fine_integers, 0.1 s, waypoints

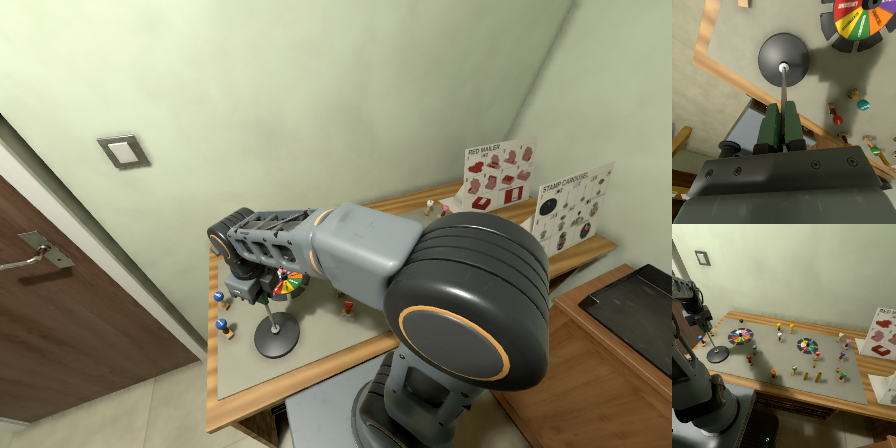R 339 186 215, 0 0 -100, 74 -67 0, 7. Base. Camera 18 136 674, 70 -27 -66, -37 -93 0
33899,18566,21493,28725,12698,18,732,0,0,0

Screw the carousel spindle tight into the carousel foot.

33932,18530,21511,28809,12578,101,1633,-1,0,1
